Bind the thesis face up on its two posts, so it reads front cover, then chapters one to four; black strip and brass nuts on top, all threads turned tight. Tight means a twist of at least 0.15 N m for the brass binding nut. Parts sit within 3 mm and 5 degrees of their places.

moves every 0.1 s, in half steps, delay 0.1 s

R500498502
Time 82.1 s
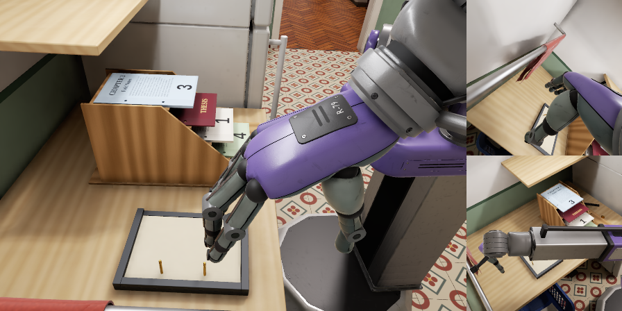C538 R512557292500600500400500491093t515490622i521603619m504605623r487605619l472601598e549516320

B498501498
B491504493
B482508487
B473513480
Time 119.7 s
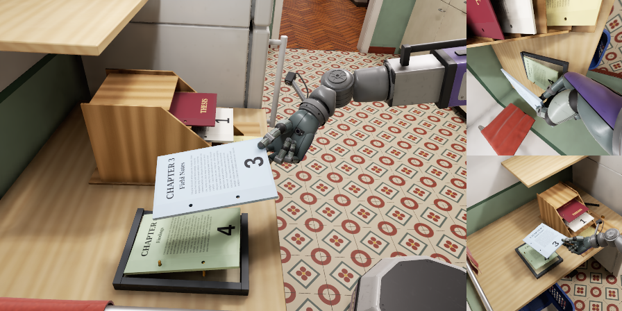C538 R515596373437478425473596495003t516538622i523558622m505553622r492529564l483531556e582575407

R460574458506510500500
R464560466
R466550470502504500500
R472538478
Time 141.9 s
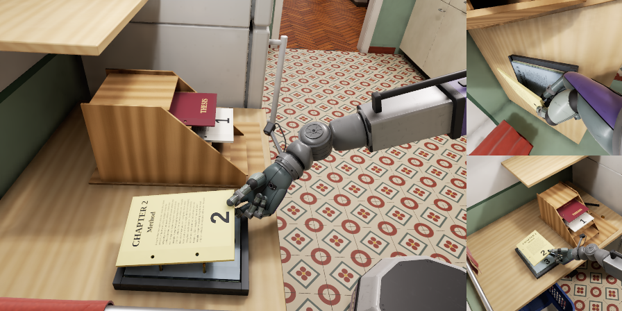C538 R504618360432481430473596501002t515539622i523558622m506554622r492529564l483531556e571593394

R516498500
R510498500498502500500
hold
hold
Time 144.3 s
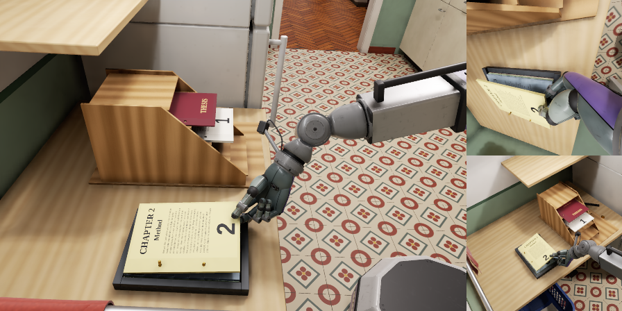C538 R506626360430517430505598519001t513542621i524558622m507557623r492529564l483531556e567584390

R502502502522502472500t500515493m499491497
R502502500522500474500
R500502500520500478500
R500502502516500482500
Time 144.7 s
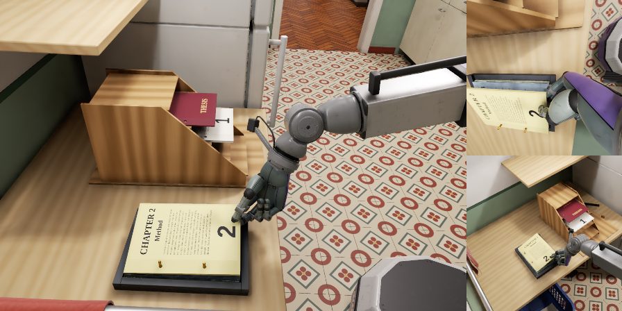C538 R506628360435539435522592533002t512541621i524559622m506557624r492529564l483531556e561578385

hold
hold
Rt502516493i499492498
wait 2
R502498502502500498500t501508497i499496499m500496498
R502496502t499500500i499500500m500501500r500500501
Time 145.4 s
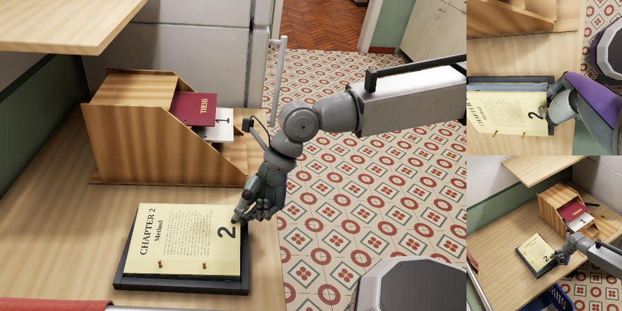C538 R506628360437546437527589537003t512540621i524559622m506557624r492529564l483531556e557576382

Rt500499500i500501500r500499500
R502496500i500501500m500501500r500500499
R512496500m500501500r500500499
R522496500t500499500i500501501
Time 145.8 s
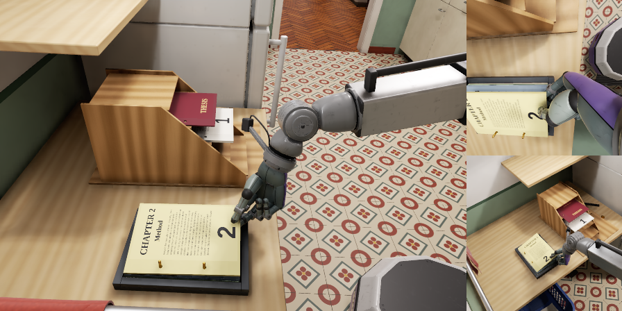C538 R506628361437547437528588538006t512539621i524561623m506558624r492528565l483531556e557575382

R534498500t500497500i500503501m500503500
R538496500
R542488500t501495500i500504500m500505499r500500503l500500502
R540474504t502496501i500502500r499501506l500499506
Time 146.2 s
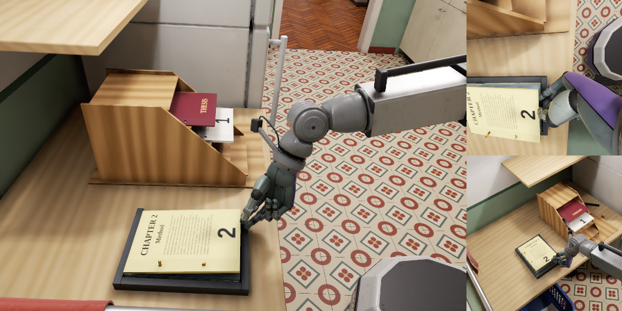C538 R512628360438547438528588538011t512536621i524565623m506561624r492529565l483531556e563575382

R538454522498500500500i499500500m500502499l499500506
R532440546496502502500t502498501i500497500l499501509
R518444576494504502500r500501503l500501507
R502456600492504504500r500501503l500501505
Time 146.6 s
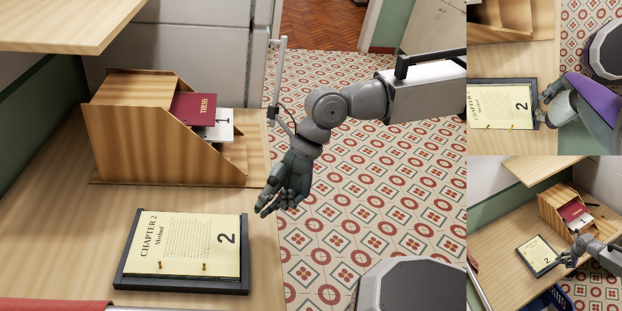C538 R519620364437546437528589537017t514532622i523565623m506564623r492530571l482531563e571569386

R494468612490504504500r500501503
R493470616490504504500r500501503l500501502
R495470614490504504500r500501503l500501502
R495470614490504504500l500501502
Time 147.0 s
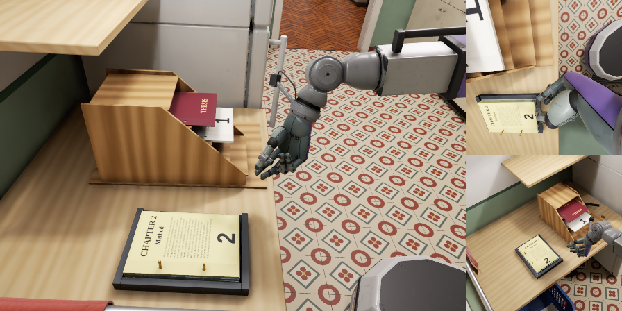C538 R519613385434540437527591530017t515532622i524564623m506564623r492531575l482532568e572564405

R492476612492504504500
R488482608494504504500r500500501l501500502
R486492602
R484498598498502502500
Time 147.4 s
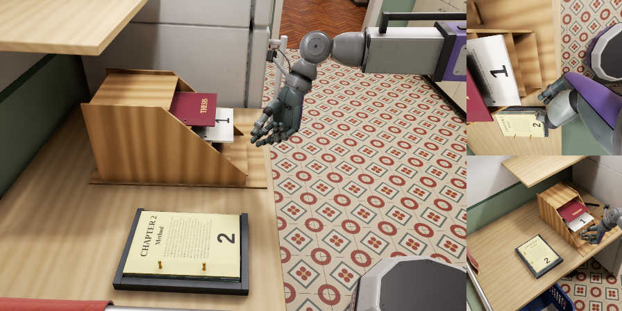C538 R517608408432535436525594524017t515532622i524564623m506564623r492532578l482533570e571561425

R484504594
R484506586
R488506566
R492502544
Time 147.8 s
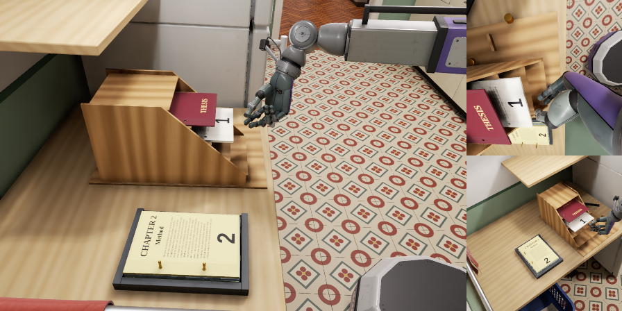C538 R513608427431534436525594523017t515532622i524564623m506564623r492532578l482532571e567562442

R498500522
hold
hold
hold
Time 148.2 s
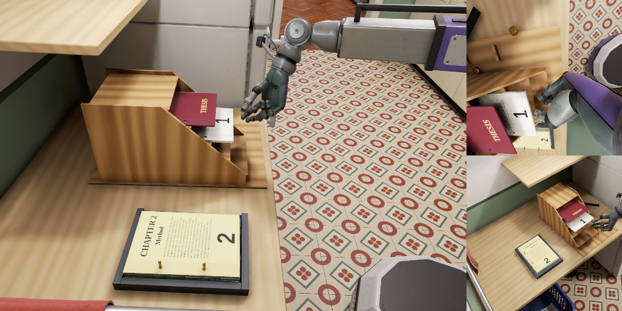C538 R512609433431534436525594523017t515532622i524564623m506564623r492532578l482532571e566563447

hold
R492500500
R480502500
R466506500
R460506500
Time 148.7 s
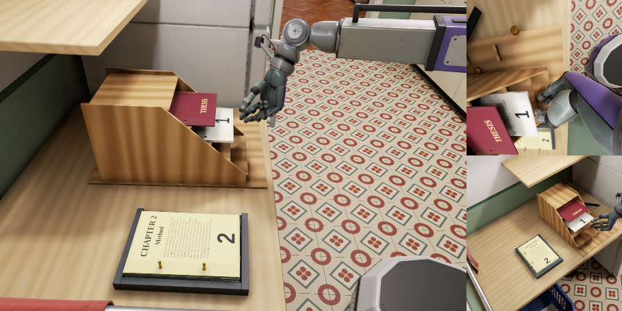C538 R510610432431534436525594523017t515532622i524564623m506564623r492532578l482532571e564563446

R458504500
R462500500t500502500i500497500m500498500
R470498500t500505500i500494499m500495500
R478496500t500505500i500498500m500495500
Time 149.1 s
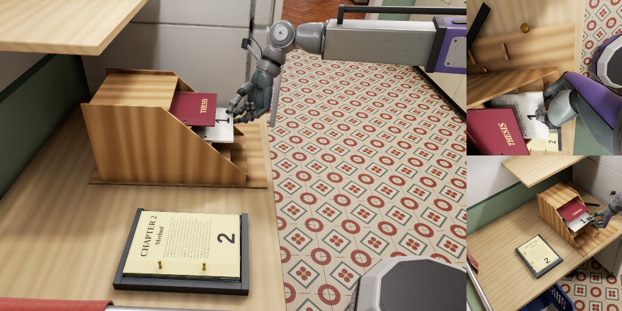C538 R502611432431534436525594523016t515532622i524563623m506564623r492532578l482532571e555565447

R488496500t500505500m500495500
Rt500503500m500495500
Rt500499500m500495500
Rm500494500
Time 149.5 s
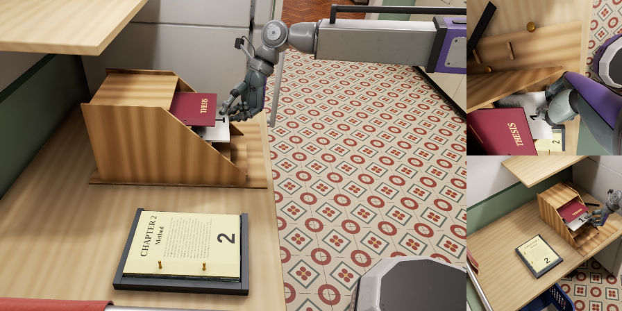C538 R498611432431534436525594523008t515537622i524562623m506558623r492532578l482532571e552565447

Rt501508497i499496499m500497498r500499499l500500499
R504498500t502516494i498493498m499495496r500499496l501499497
R514496502t503521491i498490497m499492494l502499496
R528492502t502518493i499492498m499490495r500499496l502499496
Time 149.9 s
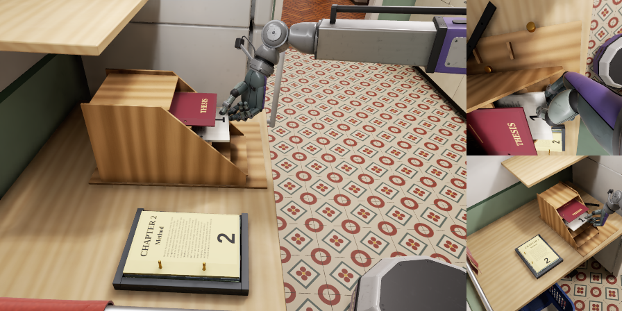C538 R498611432431534436525594523004t515538622i523559622m507556623r492531577l482532569e552565447

R546490502498500504500r500499496l502499496
R556492502496500510500r500499496l501499496
R560496504492500518500m499490495r500499496l501499496
R560496502490498524500t502517492i499495498r500499496l501500496
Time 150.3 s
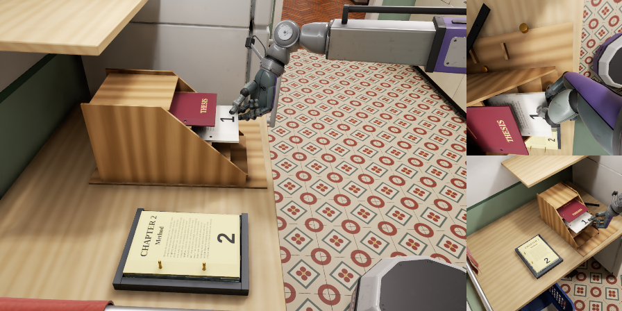C538 R506610432430531436522595521003t515539622i523557622m506556623r492530573l484530564e561565447

R564498502490498528500r500499496
R566498502488498530500r500499496l500500498
R570498504486498532500t501516493r500499496l500500498
R574496504484496534500
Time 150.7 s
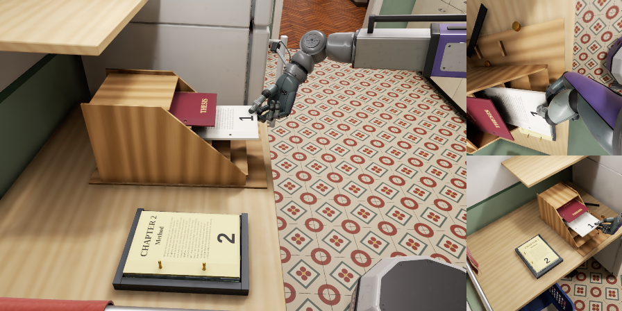C538 R518609432426512434504599515001t515540621i523557621m506555622r492529569l484530560e579571449

R580492504484490532500i499494499r500500496l500501499
R580486504482482528500
R576478504482474522500
R570474500484466514500t500516493m500493497r499501498
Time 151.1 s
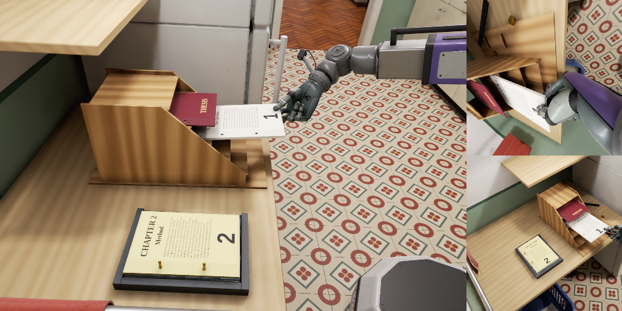C538 R533607433430489429482598503001t516539622i523558622m506554622r492528565l483531557e597579453

R560474482488464510500
R546478456490466506500t499518492m499495498l501500500
R528484422492474504500
R512492396496482500500
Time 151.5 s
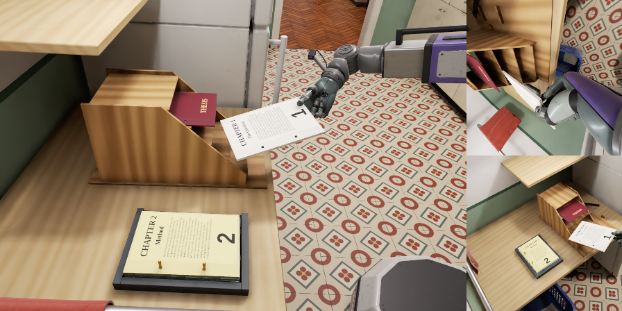C538 R546602429448477417475596490002t516538622i523557622m506553621r492529565l483531557e602580457

R501498382498486500500
R497500384498488498500
R485502386t498519491m500496498r500500498
R472506390502500500500
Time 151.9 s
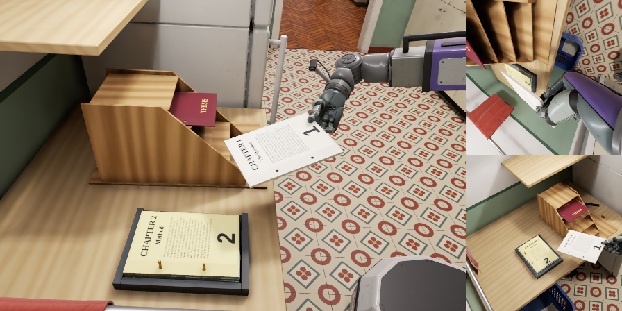C538 R547601407457476413476596485002t516538622i523557622m505553621r492529565l483531557e600579442

R448512402504510500500
R430516412504518502500
R416520422504522502500
R412522428506526502500
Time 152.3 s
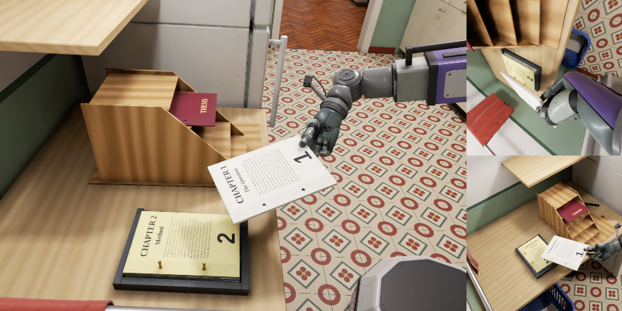C538 R537603386453477415475596488002t515538622i523557622m505553621r492529564l483531556e594581424

R408522430506528500500
R410522432506528500500t497519491m500497499l500500501
R418522438504524502500
R430524446504520502500
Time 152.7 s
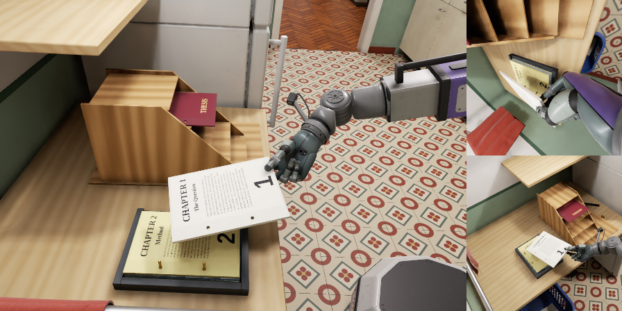C538 R519608372439480423473596496002t515538622i523557622m505553621r492529564l483531556e583584408

R444530456502514500500
R454534464
R466532474500504500500
R476524482
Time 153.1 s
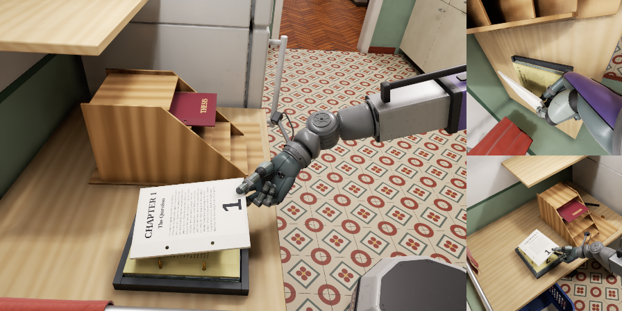C538 R506615363432481429473596500002t514538622i523557622m505554621r492529564l483531557e574589396

R490512490
hold
hold
hold
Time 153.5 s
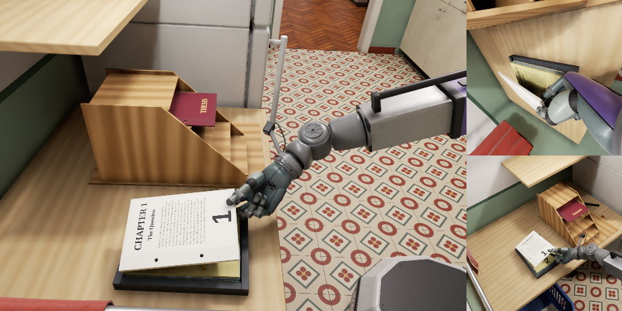C538 R503618360432481429473596501002t514538622i523557622m505554622r492529564l483531557e571593394

hold
R504496500496502498500
R508496500494506492500
R512494500492508490500
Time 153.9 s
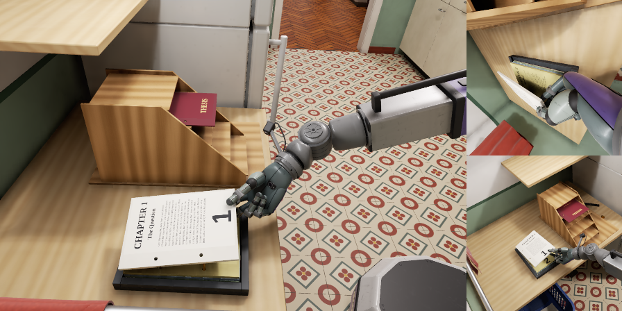C538 R503618361431481430474596500002t514538622i523557622m505554622r492529564l483531557e571592394

R512494502492508490500t497519491i500495499m501497500
hold
R504496500
hold
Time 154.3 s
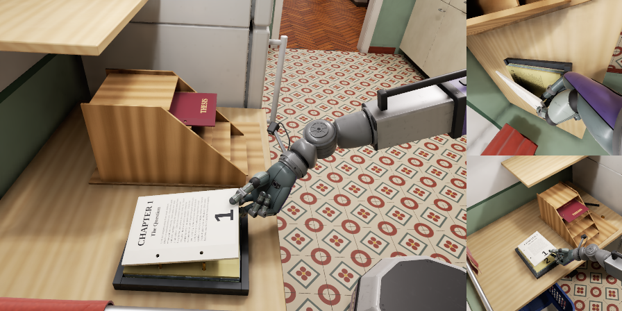C538 R505618361427483434480598497003t514538622i523557622m506555623r492529564l483531557e573591393

Ri499496499m499495498
hold
hold
R502496502496498498500
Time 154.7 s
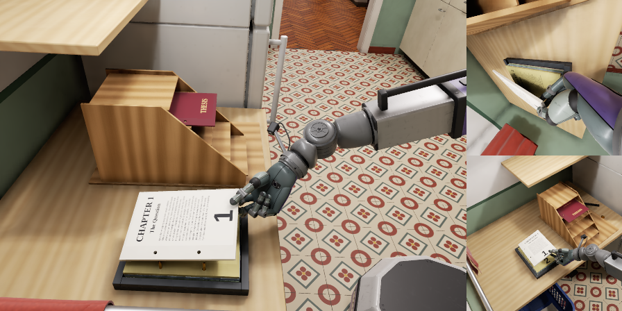C538 R505618361427483434480598497003t513539622i523557622m506555623r492529564l483531557e573591393

R502496502494494496500
R500496502494492494500
R500494502494492494500
hold
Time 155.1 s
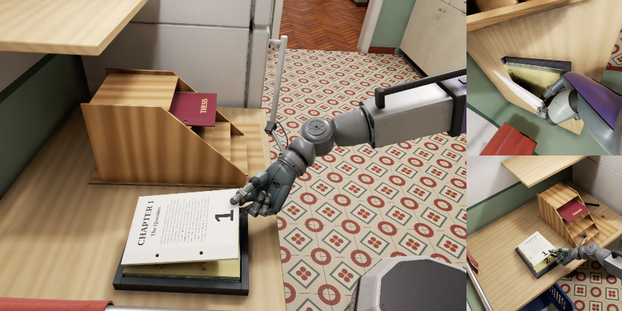C538 R505618361428483432483598494003t513539622i523557622m506555623r492529564l483531557e572590394

R502496502
Rt500519491
hold
hold
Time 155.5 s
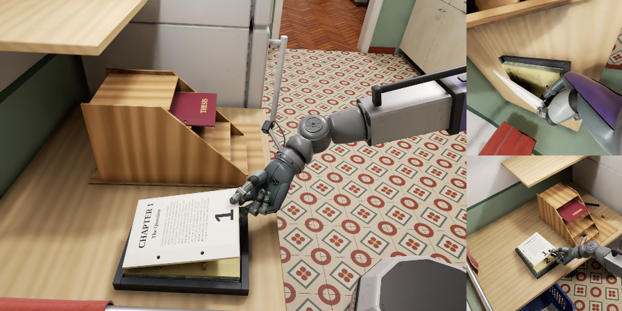C538 R505617361429484431485599492003t513539622i523557622m506556623r492529564l483531557e571590395

R502502500498500500500
R502510500
R502514500
R502512502
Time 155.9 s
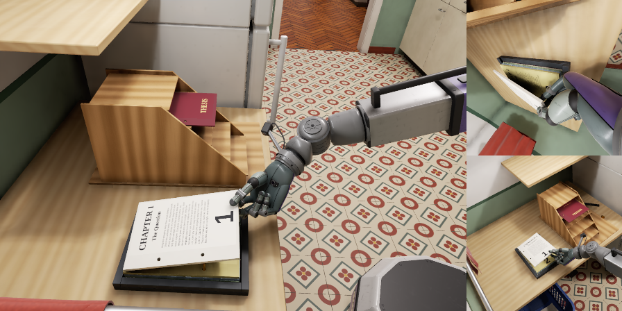C538 R505619361429483431486599491003t513539622i523557622m506556623r492529564l483531557e570591395

R502510504502500498500
R502508504506500494500
R502504502510500490500
R504502500512500488500
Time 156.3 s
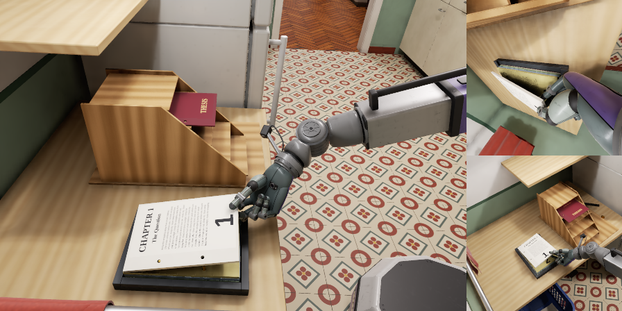C538 R505622361429487431489599494002t513539622i523557622m506556623r492529564l483531557e570592395

R504502500514500488500
R502502502518500486500t500518491i499495498m500494497
R502504502522498482500
R504506500524498478500
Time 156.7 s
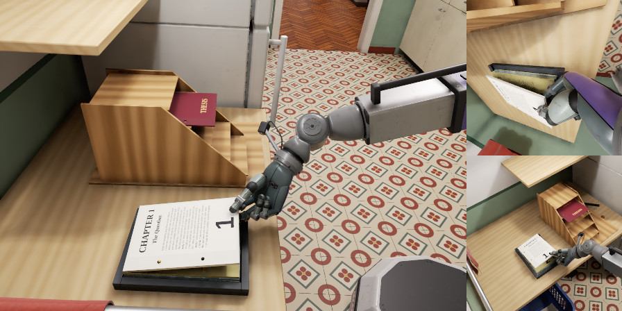C538 R505623361428502430498600505002t513541621i523558622m507557623r492529564l483531557e568588393

R502508500526500476500t500515493i499493498m499492496
R502508500528502474500
R502508502528500474500
R502508502528500476500
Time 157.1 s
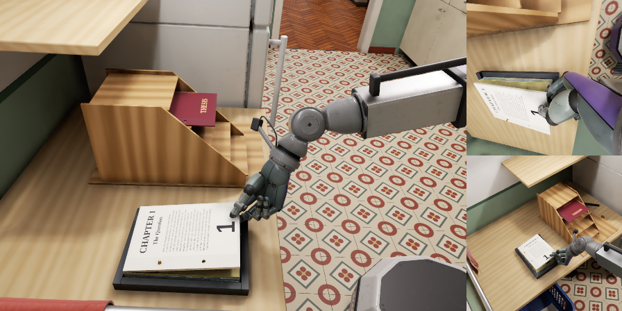C538 R505626361431527433515596523001t513542620i523559622m506557623r492529564l483531557e563581389

R502506502524500480500
R502504502520500484500
R500502502512500490500t502514494i499491498m499491496
hold
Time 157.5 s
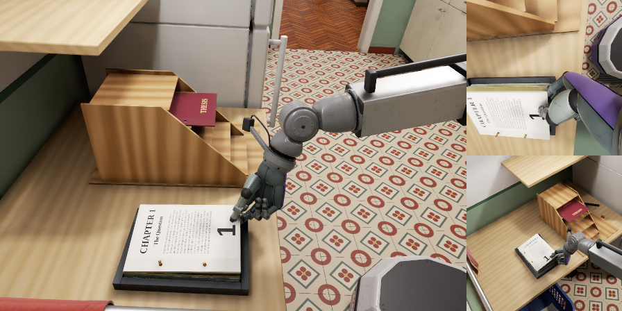C538 R506628361436545438527589537002t512541620i524559622m506557623r492529564l483531557e558576383

hold
Rt504517493i498490497m500494497
hold
hold
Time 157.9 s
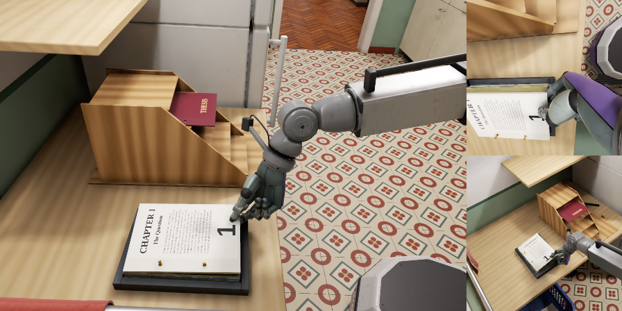C538 R506628361436546438528589537003t512539621i524559622m506555623r492529564l483531557e557576382

hold
R500498502502500498500t503513495i499494499m500495498r500500499
R502496500t501504499i500498500m500498500
Rt500499500i500501500m499500500r499500500l499500500
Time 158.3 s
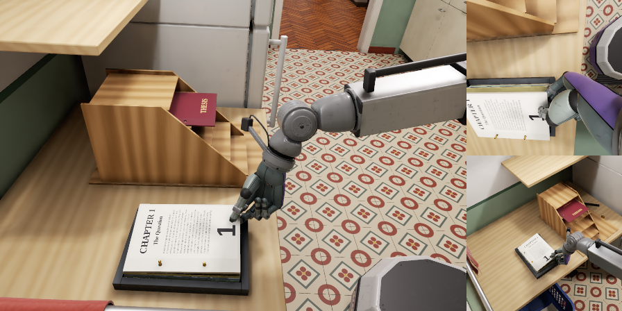C538 R506628361436546438528588537004t512539621i524560622m507556623r492529564l483531557e557576382

R502496500m500501500r499500500l499500500
R510498500t500500499i500501500r500500499l501500500
R520498500t500500499i500500499m500501499r501500500l501500500
R530498502
